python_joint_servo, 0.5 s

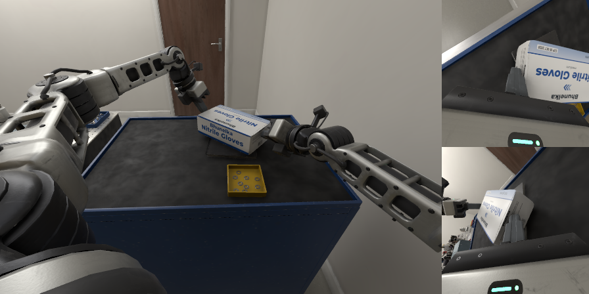R joints 76 -12 -80 55 -108 26 38, 543 286 1026, 37 83 -41, 61 -55 -57, 0. L joints 92 73 -84 64 -78 73 -10, 526 523 1026, 42 -19 -89, -4 -98 19, 0. Torso joints 421. Camera 106 60 1311, 60 56 -57, 68 -73 0
right.servo_j([1.324, -0.205, -1.401, 0.968, -1.884, 0.460, 0.667])
right.gripper.move(0.000)
left.servo_j([1.599, 1.270, -1.475, 1.125, -1.354, 1.283, -0.173])
left.gripper.move(0.000)
torso.move(0.421)

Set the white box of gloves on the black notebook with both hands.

right.servo_j([1.307, -0.216, -1.399, 0.946, -1.856, 0.441, 0.621])
left.servo_j([1.580, 1.261, -1.473, 1.113, -1.329, 1.267, -0.190])
